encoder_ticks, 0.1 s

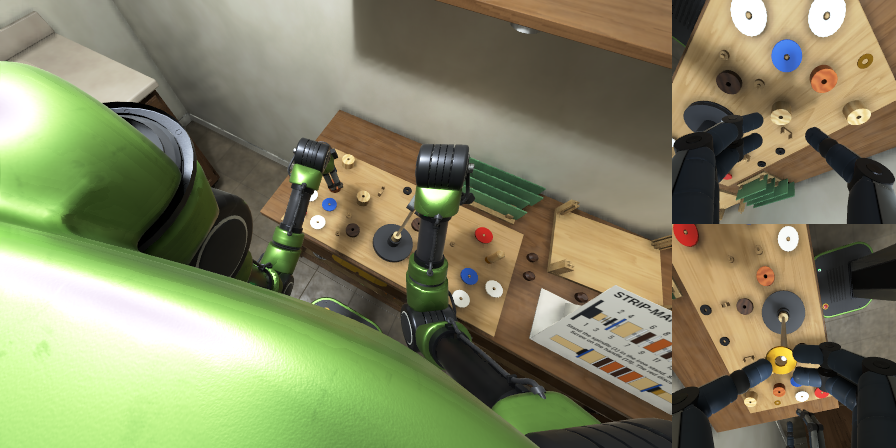R joints -36 17 125 -29 -110 -152, 463 -9 345, -1 0 -100, -98 18 1, 18, tips 0 -19 129, 12 16 131, -12 15 131. L joints 10 -5 122 -7 -74 -144, 504 273 204, 20 -24 -95, 77 64 0, 42, tips 0 30 146, 12 -29 146, -12 -29 146. Torso joints 739. Base. Camera 85 31 912, 35 20 -92, 50 -87 0
1643,2238,3473,1715,802,318,18,0,-19,129,12,16,131,-12,15,131,2166,1994,3435,1974,1202,406,42,0,30,146,12,-29,146,-12,-29,146,739,0,0,2048

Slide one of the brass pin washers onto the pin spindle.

1631,2228,3447,1716,829,339,2,0,-14,127,12,12,129,-12,11,129,2166,1994,3435,1974,1202,406,42,0,30,146,12,-29,146,-12,-29,146,739,0,0,2048
